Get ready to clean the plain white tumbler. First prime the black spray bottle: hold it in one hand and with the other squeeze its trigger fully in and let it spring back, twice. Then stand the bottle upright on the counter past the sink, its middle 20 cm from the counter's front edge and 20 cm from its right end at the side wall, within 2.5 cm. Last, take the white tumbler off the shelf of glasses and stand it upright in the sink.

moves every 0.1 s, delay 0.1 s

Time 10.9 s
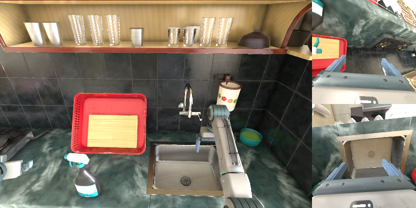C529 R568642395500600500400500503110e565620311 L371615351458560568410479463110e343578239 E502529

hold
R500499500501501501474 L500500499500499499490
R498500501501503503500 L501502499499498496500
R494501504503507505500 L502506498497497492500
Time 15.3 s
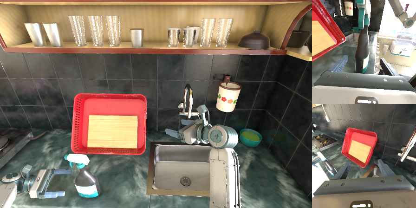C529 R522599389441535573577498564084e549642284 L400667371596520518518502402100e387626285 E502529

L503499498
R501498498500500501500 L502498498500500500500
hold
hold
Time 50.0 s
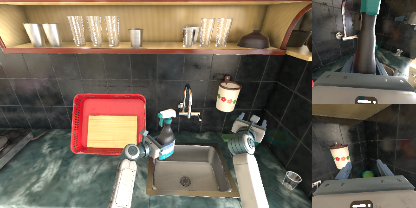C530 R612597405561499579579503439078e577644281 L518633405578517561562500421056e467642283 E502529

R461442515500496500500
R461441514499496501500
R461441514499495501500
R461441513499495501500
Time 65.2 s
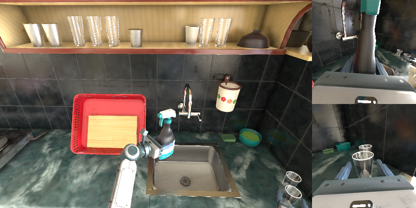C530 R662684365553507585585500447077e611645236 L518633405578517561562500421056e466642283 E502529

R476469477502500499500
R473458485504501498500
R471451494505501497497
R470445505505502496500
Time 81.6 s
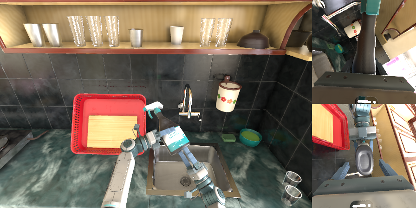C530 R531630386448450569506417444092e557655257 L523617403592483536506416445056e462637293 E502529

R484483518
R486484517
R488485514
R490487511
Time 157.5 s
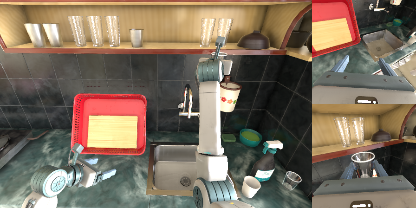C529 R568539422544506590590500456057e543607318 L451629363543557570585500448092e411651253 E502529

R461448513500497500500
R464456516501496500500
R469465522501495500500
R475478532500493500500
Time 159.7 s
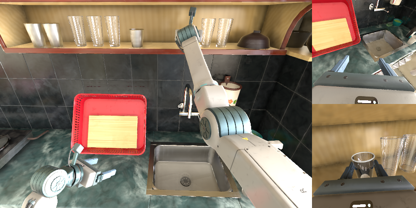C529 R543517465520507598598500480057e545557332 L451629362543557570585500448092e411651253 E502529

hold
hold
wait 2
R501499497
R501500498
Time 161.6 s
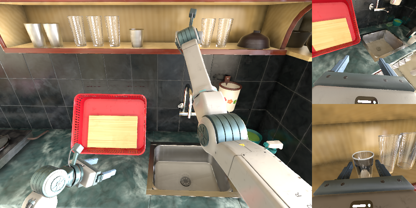C529 R543519462521507598598500479068e544562332 L451629362543557570585500448092e411651253 E502529

R501495458500503500500
R510494451500507500500
R519494446500511500500
R526497446500513500500
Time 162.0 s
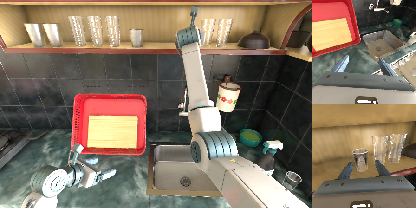C529 R543517447525507596597500475068e540575329 L451629362543557570585500448092e411651253 E502529

R531502448501513501500
R537512456501512501500
R541522463502509501510
R544534471502507501500
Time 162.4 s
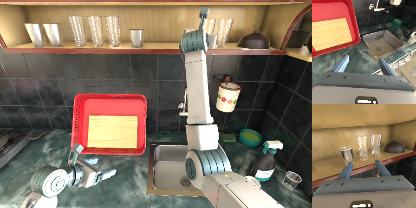C529 R554519430539506592592501461068e537586326 L451629363543557570585500448092e411651253 E502529

R544543476503506501500
R543549478503506500500
R541551478503505500500
R540551477502505500500
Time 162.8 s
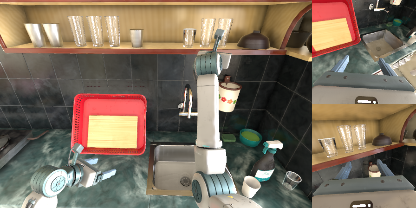C529 R568535422545504589589503455078e542603320 L451629363543557570585500448092e411651253 E502529

R538551477502505500500
R538552476502505500500
R537552476502505500500
R537552475502505500500
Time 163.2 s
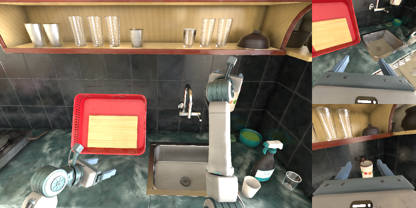C529 R581553415550501587587504450078e550620310 L451629363543557570585500447092e411651253 E502529

R536552474502505499500
R536552473502505499500
R535552473502505499500
R535551472
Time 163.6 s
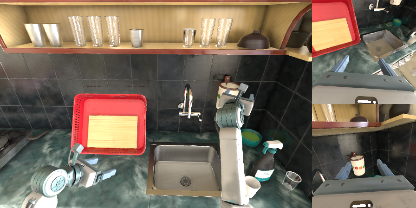C529 R593572406554499584584504446078e560634297 L451629363543557570585500447092e411651253 E502529

R534551472501504499500
R534551471
R534552471501503500500
R534551470501503500500
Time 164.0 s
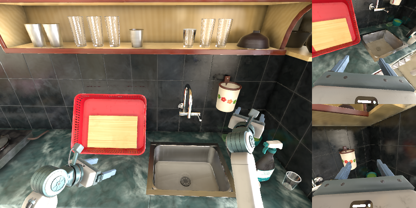C529 R605590397558497582582504443078e571645282 L451629363543557570585500447092e411651253 E502529

R534551470500503500500
R533551471499503499500
R534551471
R534551472499502500500
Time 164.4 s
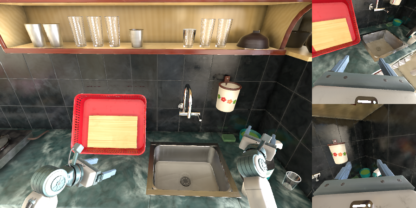C529 R615606388560497580580504440078e584650264 L451629363543557570585500447092e411651254 E502529

R535551472499502500500
R536550473499502500500
R538551475499502500500
R539550477499502500500
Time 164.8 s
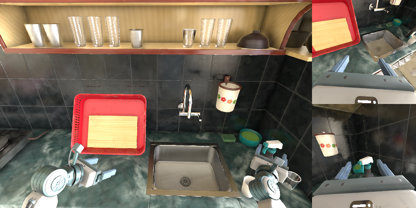C529 R629626378562498579579503438078e595651249 L451629363543557570585500447092e410651254 E502529

R540550479499502500500
R542550483498502500500
R543550487498502500500
R544550492498502500500
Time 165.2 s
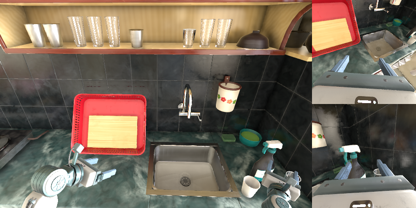C529 R641642372563499577577502437078e605649239 L451629363543557570585500448092e410651254 E502529

R544550495498503501500
R544550500497503501500
R541551505496503502500
R535548510496504502500
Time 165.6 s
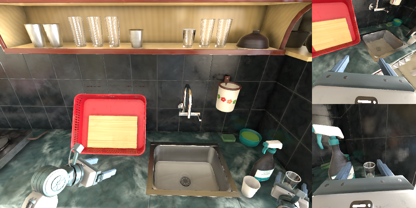C529 R659662371566501575575501434078e609646240 L451629363543557570585500448092e410651254 E502529

R527542512496504503500
R518531511
R511521508498502502500
hold
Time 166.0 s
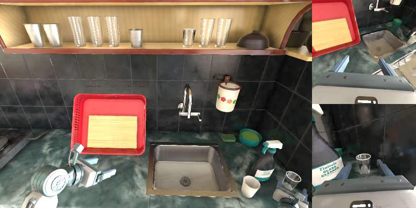C529 R668677374568506573573500431078e608645250 L451629363543557570585500448092e410651254 E502529

R501503501
hold
hold
hold
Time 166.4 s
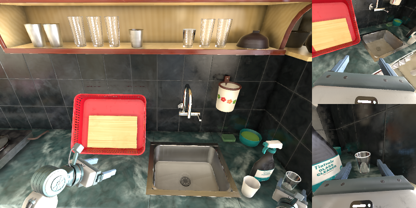C529 R669679375569507572572500431078e607645254 L451629363543557570585500448092e410651254 E502529

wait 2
R499498500
R498498500
hold
R499498500
hold
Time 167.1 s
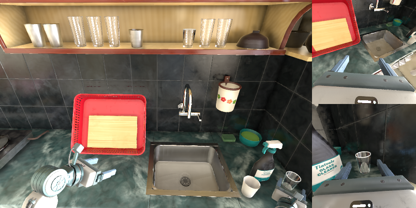C529 R669679376569507572572500431078e607645254 L451629363543557570585500448092e410651254 E502529

hold
hold
R500500500
R501503502
R504507505
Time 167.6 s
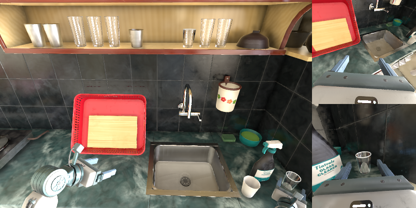C529 R669679376569507572572500431078e607645254 L451629363543557570585500448092e410651254 E502529

R507511509
R511511512500501500500
R514507515
R515503516
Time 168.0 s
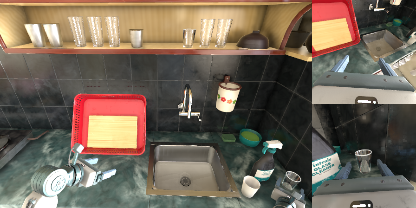C529 R671682379569507572572500431078e606644260 L451629363543557570585500448092e410651254 E502529

R516500516
R514499514
R512498511
R508498508
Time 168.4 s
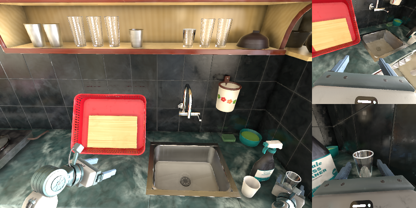C529 R677684385569507572572500430078e606639271 L451629363543557570585500448092e410651254 E502529

R505498505
hold
hold
hold
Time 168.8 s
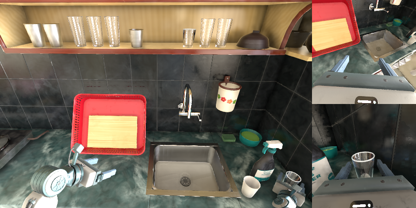C529 R679684387569507572572500430078e606637276 L451629363543557570585500448092e410651253 E502529

R499497499500500500497
hold
hold
R500498498
R500498498500500500497
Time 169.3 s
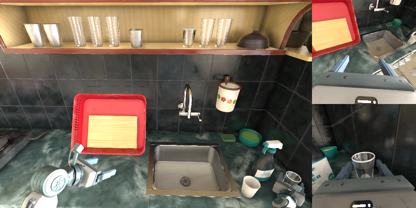C529 R679684388569507572572500430075e606637276 L451629363543557570585500448092e410651254 E502529

hold
R499498499500500500497
hold
R499498499500500500497
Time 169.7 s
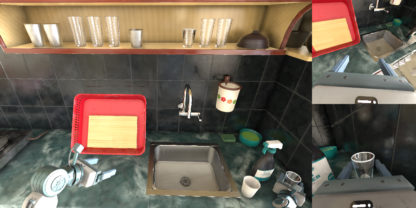C529 R679684387569507572572500430069e606637276 L451629363543557570585500448092e410651254 E502529

hold
R499498499500500499497
hold
R499497499500500500497
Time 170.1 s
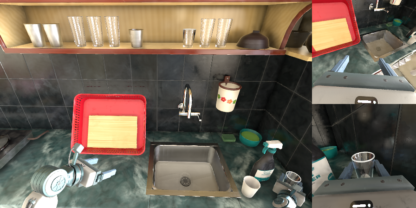C529 R679684387569507572572500430063e606637276 L451629363543557570585500448092e410651254 E502529

hold
R499498498500500500497
hold
R499498499500500500497
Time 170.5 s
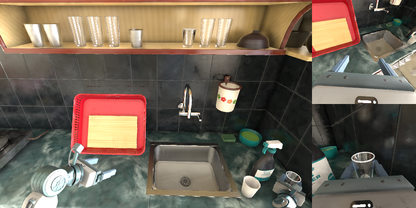C529 R679684387569507572572500430057e606637276 L451629363543557570585500448092e410651254 E502529

hold
R499497499500500500497
R499495499
R499492499
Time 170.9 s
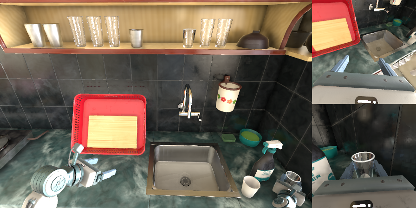C529 R679684387569507572572500430057e606637276 L451629363543557570585500448092e410651254 E502529

R500486499501500500497
R499481498
R499479498
R499481498
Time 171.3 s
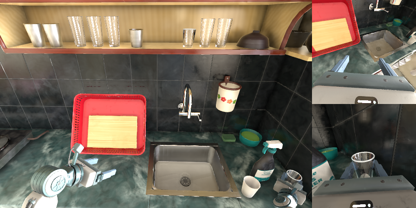C529 R679681387570507571572500430056e607638273 L451629363543557570585500448092e410651253 E502529

hold
hold
R499496499
hold
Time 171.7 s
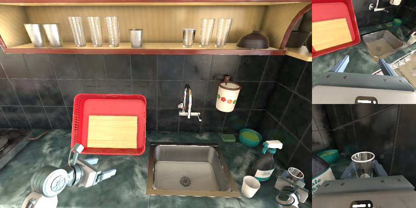C529 R679677387569507572572500430056e608638270 L451629363543557570585500448092e410651254 E502529

hold
R497495494
R495492489
R489487479501500499500
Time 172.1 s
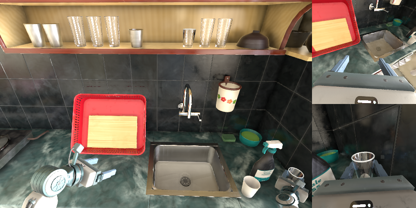C529 R679676387569507572572500430056e608639269 L451629363543557570585500448092e410651253 E502529

R483481471
R471472466501499499500
R462463466501498499500
R454456472
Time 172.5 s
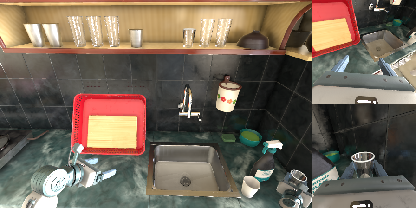C529 R674671379569506572572500430056e610643255 L451629363543557570585500448092e410651253 E502529

R450453480500498499500
R448452489500498500500
R447451496500498500500
R448450502500498500500
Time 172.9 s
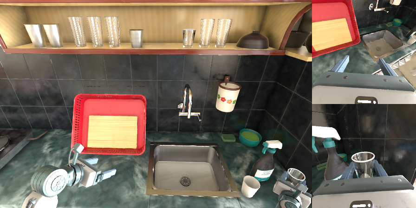C529 R660658372568506573573500432056e610645241 L451629363543557570585501448092e410651254 E502529

R450448507500497500500
R452447511
R454446513500497500500
R455447516
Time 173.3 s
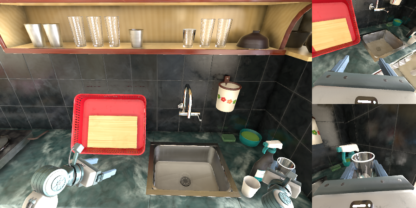C529 R640639373566507575575500434056e604648242 L451629363543557570585500448092e411651254 E502529

R456446518500497500500
R458446521
R459445522501497500500
R461445524501497500500
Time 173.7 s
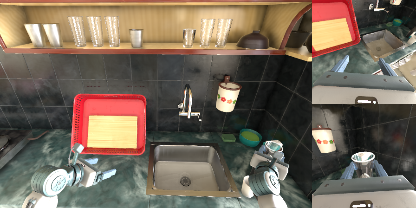C529 R625621379563507577577500436056e593651253 L451629363543557570585500448092e411651254 E502529

R461445525501496500500
R462445526500496500500
R463445527500496500500
R463445528500496500500
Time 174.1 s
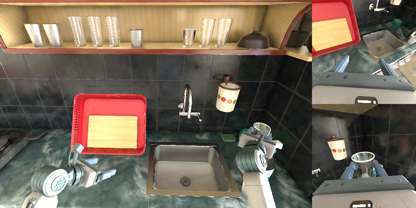C529 R612603388561507579579500439056e580649269 L451629363543557570585500448092e411651254 E502529

R464445529501496500500
R464446529501495500500
R464446529500495500500
R463446528500494500500
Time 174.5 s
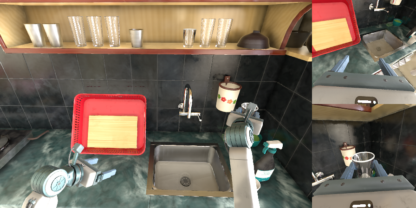C529 R601586397557507582582500443056e566642287 L451629363543557570585500448092e411651253 E502529

R463445528500494500500
R462445527500494500500
R462445526501494500500
R461446525500494500500
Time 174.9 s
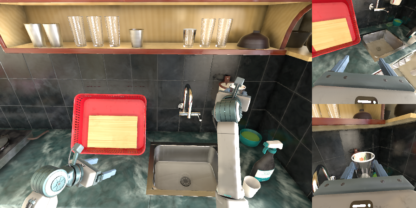C529 R586566409551507586586500449056e555629302 L451629363543557570585500448092e411651253 E502529

R461446524500494500500
R460445522500494500500
R459445520501494500500
R457446517501495500500
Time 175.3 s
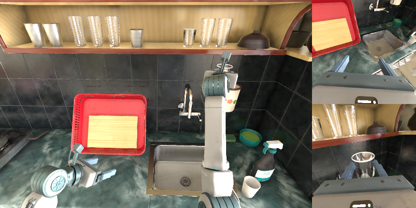C529 R572547418545507589589500455056e546614313 L451629363543557570585500448092e411651253 E502529

R456447515501495500500
R453448513500496500500
R451450511500496500500
R450455511500496500500
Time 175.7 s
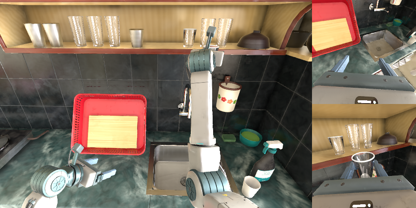C529 R557529425540507591592500460056e537598321 L451629363543557570585500448092e411651253 E502529

R452462513500495500500
R458475522500493500500
R464487531501490500500
R470497539501488500500
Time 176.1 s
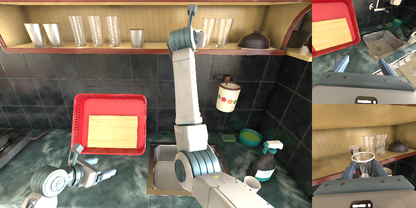C529 R540516430535507593594500465056e529583324 L451629363543557570585500448092e411651253 E502529

R472501542500486500500
R472502542500486500500
R472501541500486500500
R478501537501489500500
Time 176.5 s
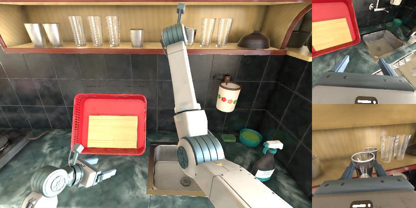C530 R528516445521507598598499479056e531574327 L451629363543557570585500448092e411651253 E502529

R487501533501493500500
R496502529500496500500
R502503527
R505503523
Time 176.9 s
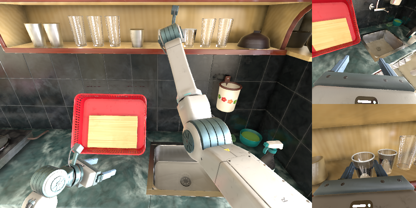C529 R522516456512507599599499488056e535563329 L451629362543557570585500448092e411651253 E502529

R506502518
R505501510
hold
R502499498
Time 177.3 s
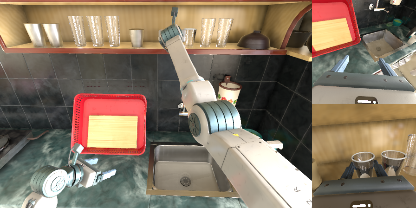C530 R522518465511507599599499490056e537552330 L451629362543557570585500448092e411651253 E502529

hold
hold
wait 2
R503499497
R504499495
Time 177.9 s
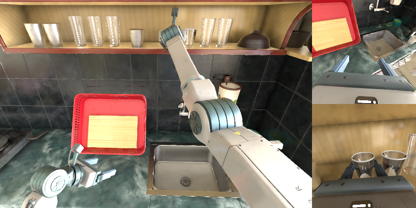C529 R522518466510507599599499490056e537551330 L451629362543557570585500448092e411651253 E502529

hold
hold
R503498496
hold
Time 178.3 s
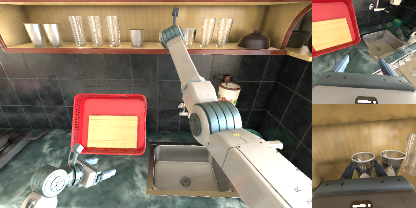C529 R523518465510507599599499490056e537552330 L451629362543557570585500448092e411651253 E502529

hold
R502500498501500501500
R502502498501500501509
hold
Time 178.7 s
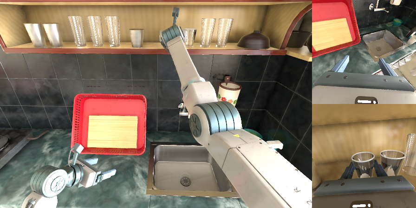C529 R523518465510507599599499490056e537553330 L451629362543557570585500448092e411651253 E502529

hold
hold
hold
hold
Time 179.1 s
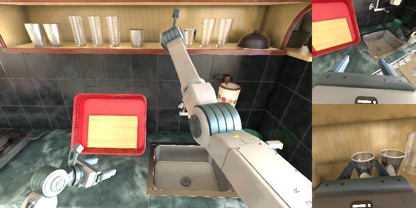C529 R523519465510506599599500490064e538554331 L451629363543557570585500448092e411651253 E502529

hold
R501498493
R501498489
R500498481
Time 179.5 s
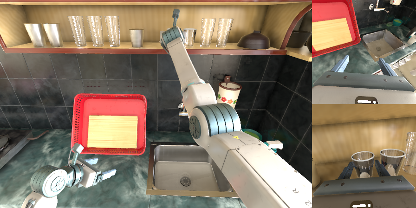C529 R523519465510507599599500490065e537554331 L451629362543557570585500448092e411651253 E502529

R500497473
R502496464500502500500
R508496458500504500500
R521494453500509500500
